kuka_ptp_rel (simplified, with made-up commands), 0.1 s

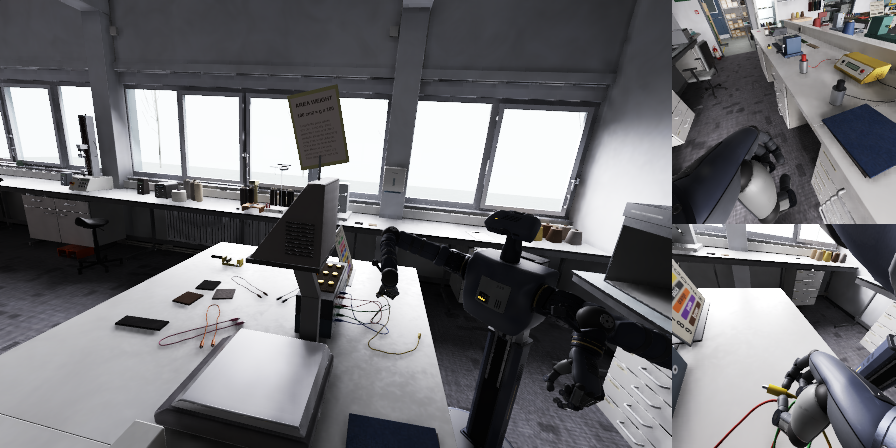R joints 114 51 -124 112 -75 113 53, 392 -363 101, 15 -44 -89, -98 -21 -6, 1, tips 18 35 106, 19 57 108, 7 45 63, -10 43 56, -22 42 51. L joints 130 88 -108 130 -108 83 -78, 460 363 221, 31 -37 -88, -64 -76 10, 7, tips 17 -31 106, 18 -63 108, 7 -44 74, -10 -40 66, -21 -39 60. Torso joints 721. Base. Camera 1225 568 761, -50 -83 -25, -87 49 7

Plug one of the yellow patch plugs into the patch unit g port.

R: PTP_REL {A1 0.14, A2 3.19, A3 -1.36, A4 2.71, A5 -6.94, A6 -0.96, A7 -6.77}
R: GRIP(0.0)
L: PTP_REL {A1 -0.02, A2 0.04, A3 -0.02, A4 -0.05, A5 -0.01, A6 -0.06, A7 -0.07}
L: GRIP(7.6)
